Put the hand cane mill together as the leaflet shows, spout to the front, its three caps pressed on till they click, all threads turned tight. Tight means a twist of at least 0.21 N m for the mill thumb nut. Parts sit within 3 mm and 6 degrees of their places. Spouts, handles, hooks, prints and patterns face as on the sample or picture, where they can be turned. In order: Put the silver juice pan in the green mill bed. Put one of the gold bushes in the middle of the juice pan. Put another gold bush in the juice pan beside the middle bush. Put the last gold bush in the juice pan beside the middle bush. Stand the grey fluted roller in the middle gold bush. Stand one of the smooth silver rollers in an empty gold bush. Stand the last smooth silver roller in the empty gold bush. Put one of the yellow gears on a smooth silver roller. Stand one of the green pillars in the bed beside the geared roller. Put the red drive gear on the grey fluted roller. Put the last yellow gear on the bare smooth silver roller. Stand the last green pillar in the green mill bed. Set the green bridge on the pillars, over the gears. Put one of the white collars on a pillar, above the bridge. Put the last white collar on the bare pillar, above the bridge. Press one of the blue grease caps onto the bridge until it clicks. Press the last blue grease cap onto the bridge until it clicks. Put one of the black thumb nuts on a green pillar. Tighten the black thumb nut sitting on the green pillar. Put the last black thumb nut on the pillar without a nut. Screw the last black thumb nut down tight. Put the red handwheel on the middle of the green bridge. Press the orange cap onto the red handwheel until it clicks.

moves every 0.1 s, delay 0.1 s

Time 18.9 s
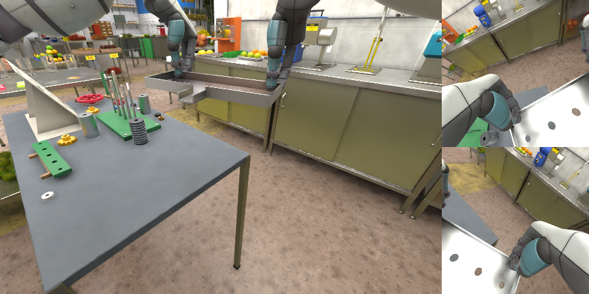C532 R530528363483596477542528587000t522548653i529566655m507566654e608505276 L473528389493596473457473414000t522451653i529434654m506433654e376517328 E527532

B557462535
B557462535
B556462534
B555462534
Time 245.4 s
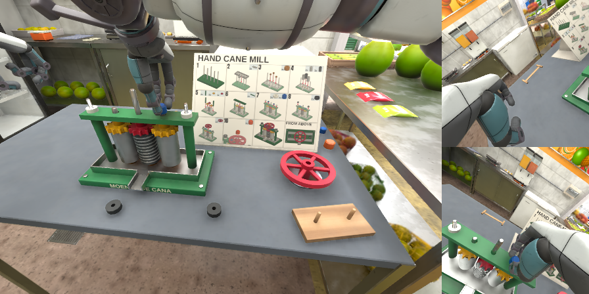C536 R466548356498600504512497599011t522543652i535573654m508575654e578503311 L367548384500600500461500408017t525468634i525416636m509446593e334523254 E507536

R500509500
R500508500i495479491m500483492
R500512500
R500515500
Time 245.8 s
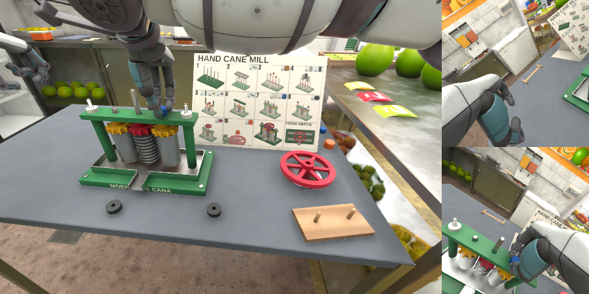C536 R465549356497600504512496599011t521543652i535573654m508575654e579504312 L367548384500600500461500408017t525468634i525416636m509446593e334523255 E508536

R500517501499500500500t504535485i496482493
R500518501
R500518501
hold
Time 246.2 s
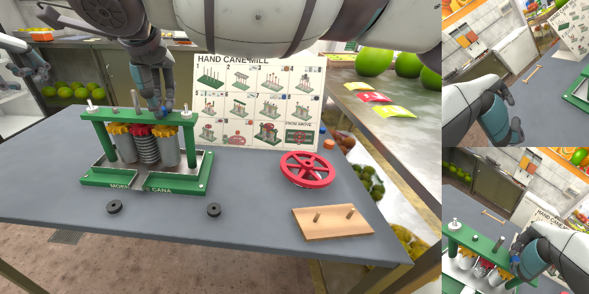C536 R465550356497600505512495599011t522544652i535573654m508576654e579505313 L367548384500600500461500408017t525468634i525416636m509446593e334523255 E508536

R499518501
hold
R500516501t503526490i496486495m500487495
R500509501t501509498i499495499m500495499e500500500
R500502501t500499500i500499500m500499500e498496499
R499501501i500500499m500501500
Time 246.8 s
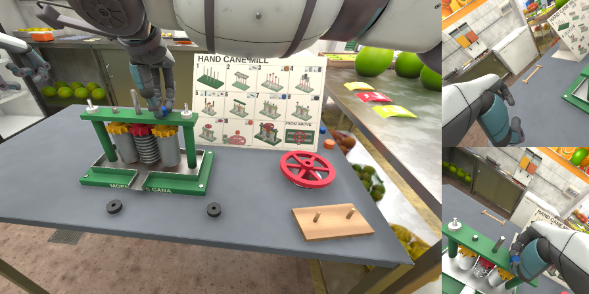C536 R466550356497600504512496599013t522543653i536575655m508576654e579503312 L367548384500600500461500408017t525468634i525416636m509446593e334523255 E507536

R499501500t500500499i500500499
Rt500501500i500501500m500501500
Rt500499500i500503500m500503500
Rt500494500i499507500m500506500
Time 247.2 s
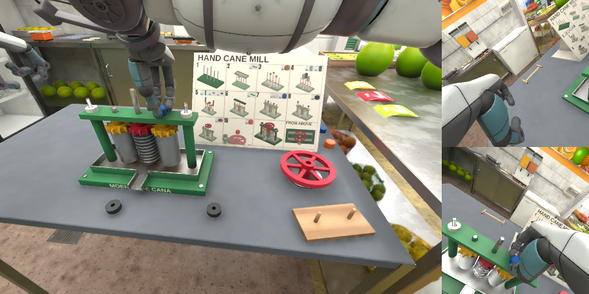C536 R466549356497600504512497599016t522541653i536576655m508577654e579503311 L367548384500600500461500408017t525468634i525416636m509446593e334523254 E507536

Rt499493500i499507500m501507500
Ri498505500m501506500
Rt500498500i499500500m500501500
Ri499499500m500498500
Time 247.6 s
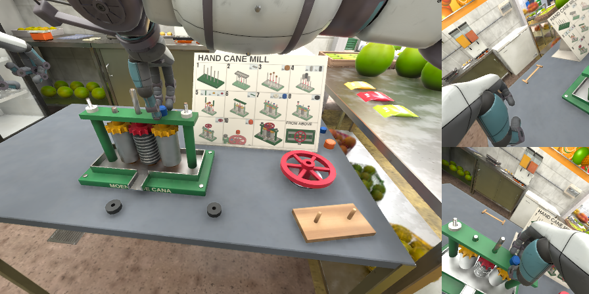C536 R465549356497600504512497599030t521534653i534583654m509585654e579503311 L367548384500600500461500408017t525468634i525416636m509446593e334523254 E507536

Rm500497500
hold
Rt500498500i500502500m500501500
R501495500t500495500i500505500m500505500
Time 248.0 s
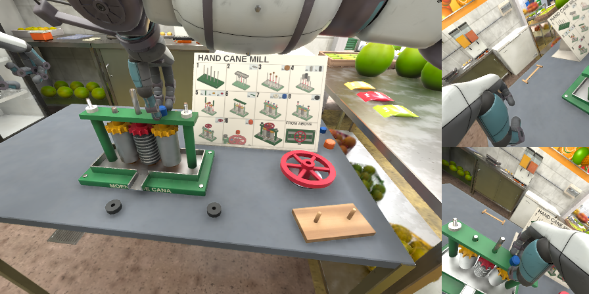C536 R465549356497600504512497599028t521534653i534582654m509582654e579503311 L367548384500600500461500408017t525468634i525416636m509446593e334523254 E507536

R502487500i500505500
R514483501
R532486502e528495490
R547489503e542499486
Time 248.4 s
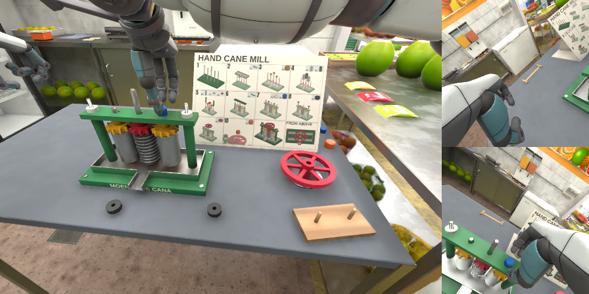C536 R472544356498600504512497599037t521529653i534587654m509587654e585501309 L367548384500600500461500408017t525468634i525416636m509446593e335523254 E507536

R553491504e548502483
R554493504e548504481
R554493504e545504479
R554493504499500499500e544506478
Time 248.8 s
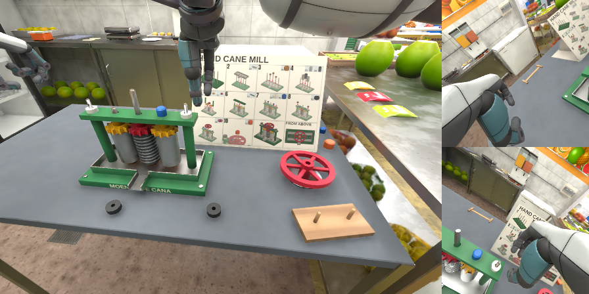C536 R495540358497600504512497599037t521529653i534587654m509587654e605502301 L367548384500600500461500408017t525468634i525416636m509446593e334523254 E508536

R553493503e541506477
R554492504e540506475
R554493504499499499500e540507473
R554493504e538508472
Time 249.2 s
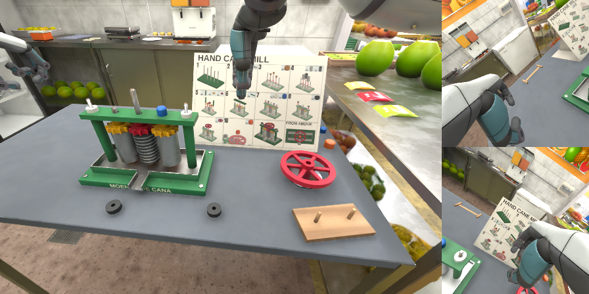C536 R519537359498600503511497599037t521529653i534587654m509587654e623506290 L367548384500600500461500408017t525468634i525416636m509446593e334523254 E507536

R553493504e534507472
R553493504e533508471
R554493505e529508472
R554495508e527510473
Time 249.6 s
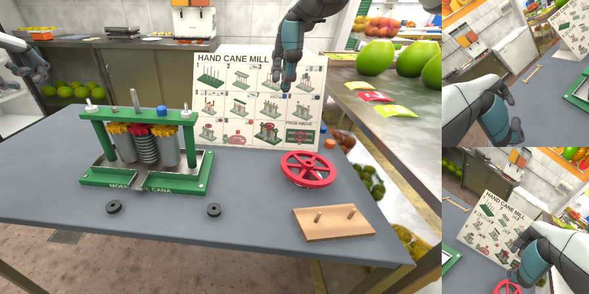C536 R542534361498600503511498599037t521529653i534587654m509587654e638509277 L367548384500600500461500408017t525468634i525416636m509446593e334523254 E507536

R553496510e523509475
R552497513
R552497515499500499500
R551499517
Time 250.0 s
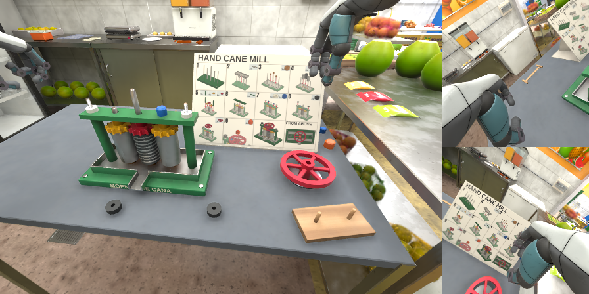C536 R565532367498600502511499599037t521529653i534587654m509587654e647514268 L367548384500600500461500408017t525468634i525416636m509446593e334523254 E507536

R550501520e512508485
R548507523e511508486
R544513525500499500500e508510491
R538523527
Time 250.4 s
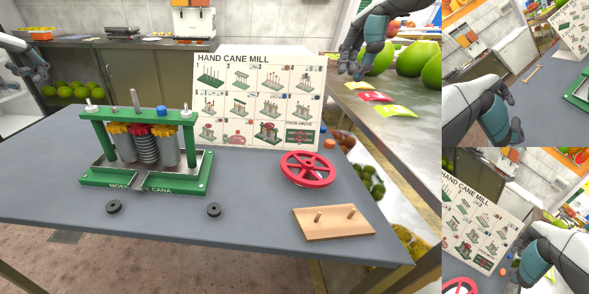C536 R586535376498600501510499600037t521529653i534587654m509587654e651518263 L367548384500600500461500408017t525468634i525416636m509446593e334523254 E507536

R530532530
R520540531
R511544530501500499500e496514510
R505546528
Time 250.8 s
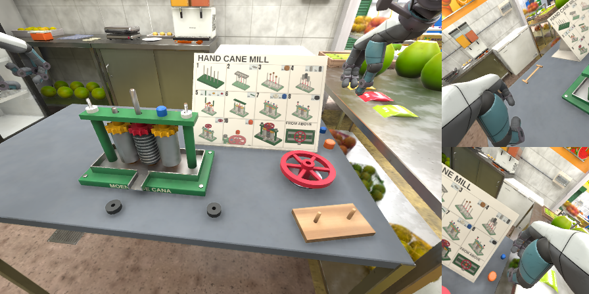C536 R596552389499600500509500600038t521529653i534587654m509587654e651525266 L367548384500600500461500408017t525468634i525416636m509446593e334523254 E507536

R503546527
R502549527500500500500
R502548528e490516517
R502546527
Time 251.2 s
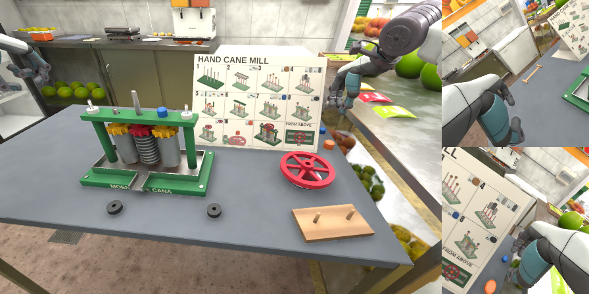C536 R598572401499600500509501600038t521529653i534587654m509587654e647533272 L367548384500600500461500408017t525468634i525416636m509446593e334523254 E508536

R502543525501500499500
R501534520
R500525513
R500513507
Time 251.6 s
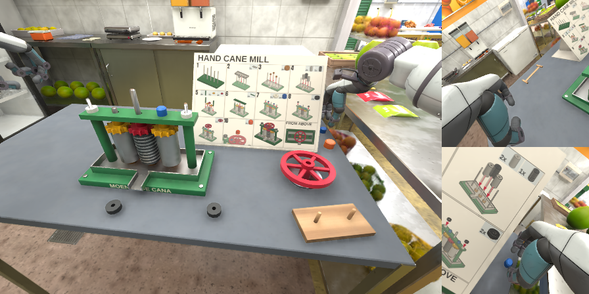C536 R599587409500600500509500600038t521529653i534587654m509587654e643539278 L367548384500600500461500408017t525468634i525416636m509446593e334523254 E508536

R499505503
hold
hold
hold
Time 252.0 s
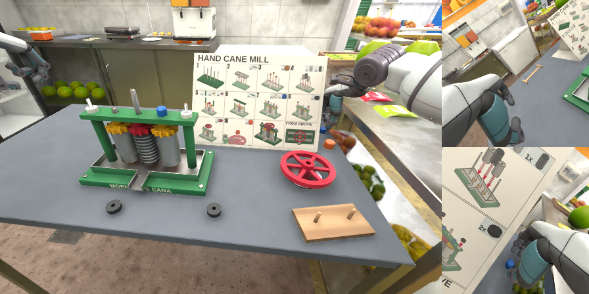C536 R599588410500600500509500600038t521529653i534587654m509587654e643540278 L367548384500600500461500408017t525468634i525416636m509446593e334523254 E507536

R500501500t500499500
R500506500499499500500t500502500i500497500m500497500
R499513499t500503500i500498500m500499500e500502500
R499516499t501515497i499493498m500494498e501503499
R500513500t500500501i500498500m500499500e501504498
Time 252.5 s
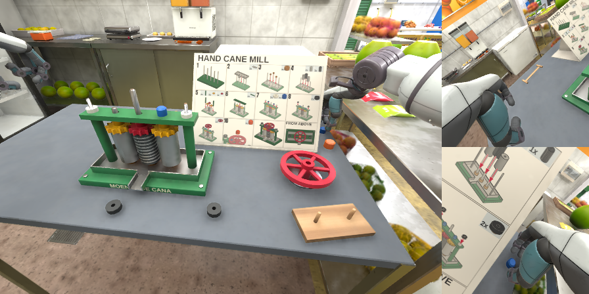C536 R599592410500600499508501600034t521531652i534585654m509585654e643540278 L367548384500600500461500408017t525468634i525416636m509446593e334523254 E508536

R500507500t500502500i500498500m500498500
R500502500t501512497i499493499m500493498
Rt500499500i500501500m500501500
Rt500495501m500502501
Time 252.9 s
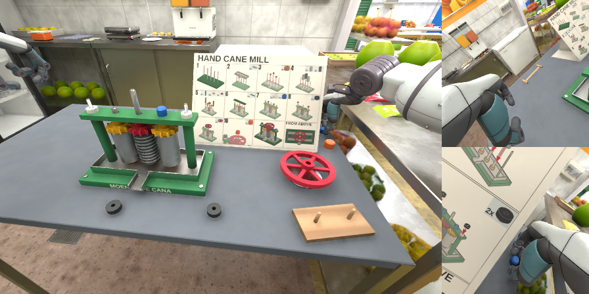C536 R599594410500600500508500600018t522541651i533579653m509580652e643541278 L367548384500600500461500408017t525468634i525416636m509446593e334523254 E508536

Rt499492502i501504501
Rt501512498i499494499m500494499
Rt500499501i500502501m500501501
Rt500500501i500499501m500498501
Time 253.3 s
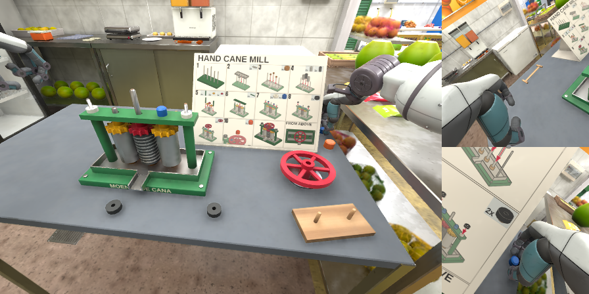C536 R599594410500600500508500600020t522540652i533580654m509581653e643541278 L367548384500600500461500408017t525468634i525416636m509446593e334523254 E507536

Ri501498501m500497501
Rt500498500
Ri500494500m500494500
Ri500494500m500495500
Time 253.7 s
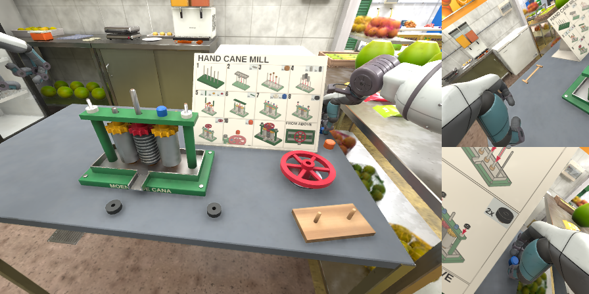C536 R599594410500600500508500600022t521536653i534578655m509578654e643541278 L367548384500600500461500408017t525468634i525416636m509446593e334523254 E507536

Ri500494500m500495500
Ri500494500m500494500
Rt501511498i499494498m500495498
Rt502526492i498489495m499490494
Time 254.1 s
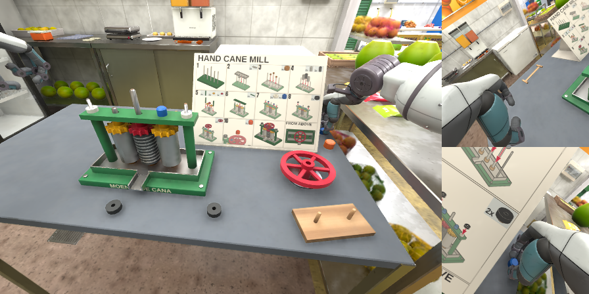C536 R599594410500600500508500600017t521535653i534572655m509572655e643541278 L367548384500600500461500408017t525468634i525416636m509446593e334523254 E507536

Rt504539485i497484492m498485491
Rt504536485
Rt504536486i496484494m499484493
Ri496484494m500483492
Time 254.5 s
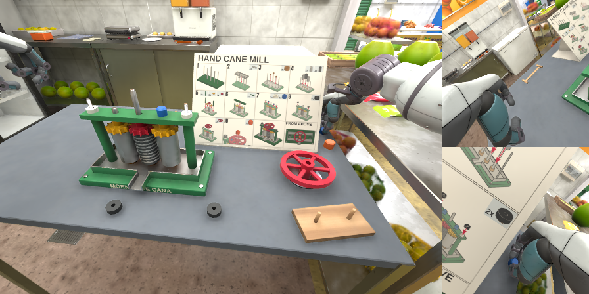C536 R599594410500600500508500600010t521540652i534570654m508571653e643541278 L367548384500600500461500408017t525468634i525416636m509446593e334523254 E507536

Ri496483493
hold
R500496500
R500487500
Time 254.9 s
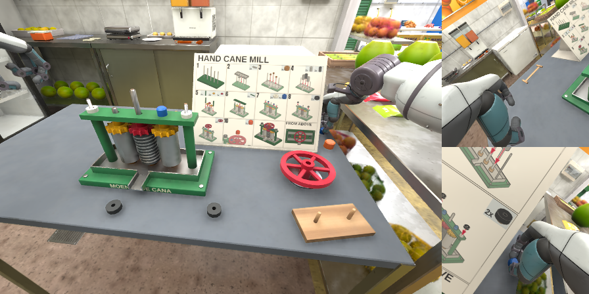C536 R599594410500600499508500600011t521540652i534570654m509572654e643541278 L367548384500600500461500408017t525468634i525416636m509446593e334523254 E507536

R499472498
R499459494e502483497
R499451490e503479496
R498448488e503478495
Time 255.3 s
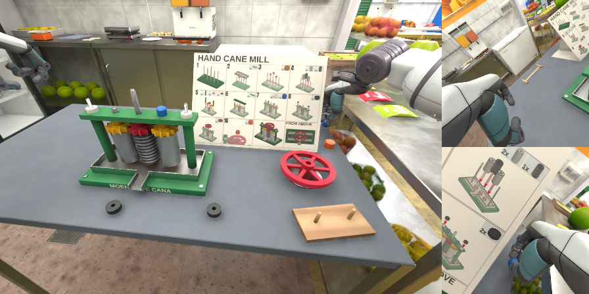C536 R599580408500600500508500600011t521540652i534570654m509572654e644535277 L367548384500600500461500408017t525468634i525416636m509446593e334523254 E507536

R499448488e502478495
R499446489e501478495
R498447488e499479498
R497448488e498479498
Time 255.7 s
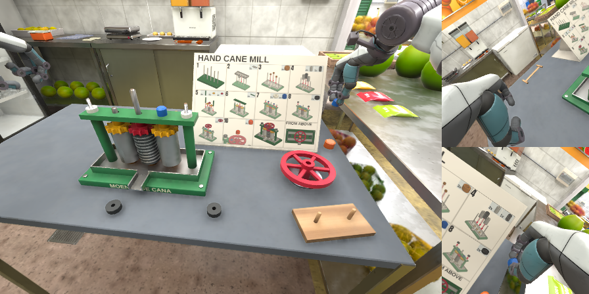C536 R598557403500600500508500600011t521540652i534570654m509572654e644525275 L367548384500600500461500408017t525468634i525416636m509446593e334523254 E507536

R494448488e497477499
R489449486e496477498
R480456483e494478501
R470461482500501500500
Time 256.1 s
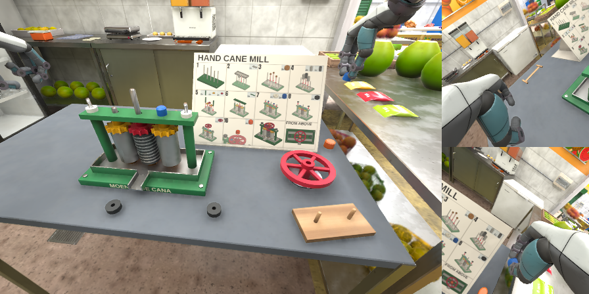C536 R594535397500600500508500600011t521540652i534570654m509572654e643516274 L367548384500600500461500408017t525468634i525416636m509446593e334522254 E507536

R461471482
R454482483
R450491484e488487509
R449497484499500500500
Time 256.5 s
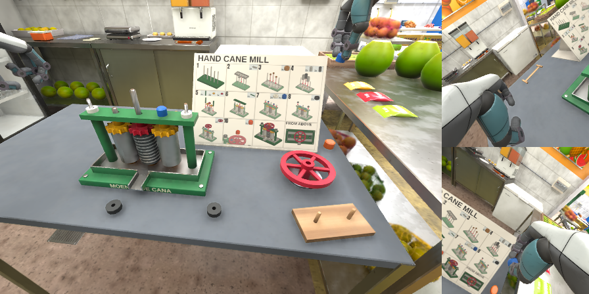C536 R577524390500600501509499600011t521540652i534570654m509572654e639510277 L367548384500600500461500408017t525468634i525416636m509446593e334523254 E507536

R449499484
R448500484
R448501484e482489514
R448500484
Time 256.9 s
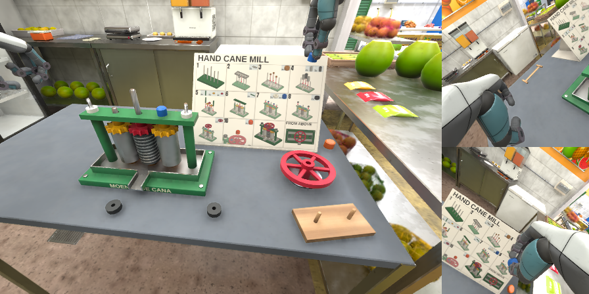C536 R554524382500600500509500600011t521540652i534570654m509572654e632506283 L367548384500600500461500408017t525468634i525416636m509446593e334522254 E507536

R448499484
R448500484e477490516
R449500484e474487516
R449500484e472489517
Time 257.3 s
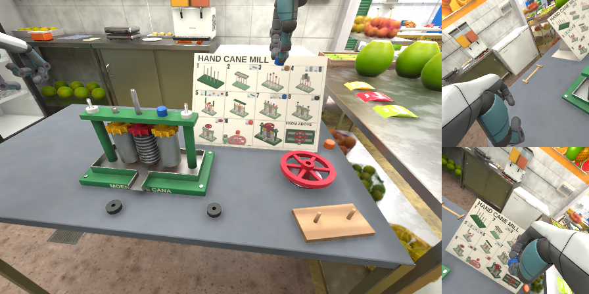C536 R531524375500600500509500600011t521540652i534570654m509572654e622501290 L367548384500600500461500408017t525468634i525416636m509446593e334523254 E508536

R448500484e468488518
R448500484e467488517
R448499484500501500500e466488516
R448500484e464489516
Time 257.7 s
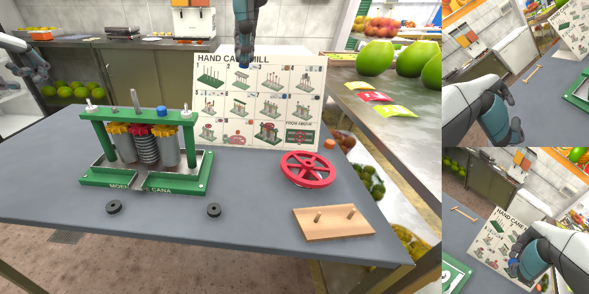C536 R509524368500600500510500600011t521540652i534570654m509572654e607496297 L367548384500600500461500408017t525468634i525416636m509446593e334523254 E507536

R448500484e462489515
R448500484e461490514
R449500484e460491513
R449499484e459490511
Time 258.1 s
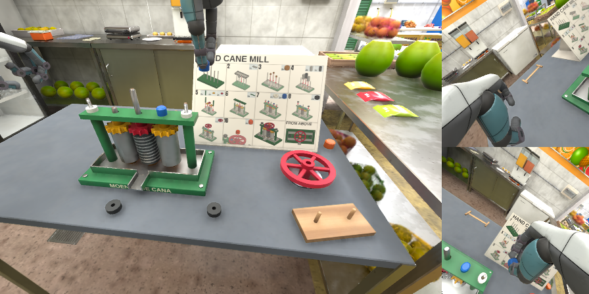C536 R486524361500600500510500599011t521540652i534570654m509572654e590491303 L367548384500600500461500408017t525468634i525416636m509446593e334522254 E508536

R448500484e458490509
R448500484e455491508
R448500484e454493507
R448500484t505535485i497484493m498482490e454493505
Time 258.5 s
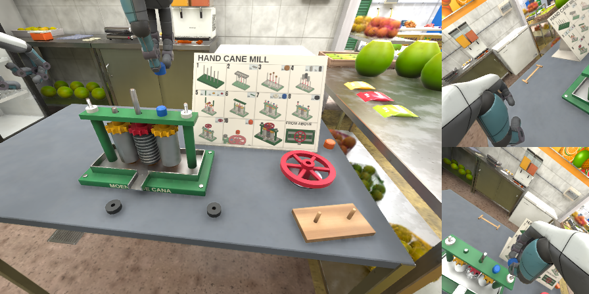C536 R464523354500600500510500599011t521540652i534570654m509572654e571487307 L367548384500600500461500408017t525468634i525416636m509446593e334523254 E507536

R449500485500500501500e453493503
R449502486e453489498
R456513496e461486494
R467526511e468497499
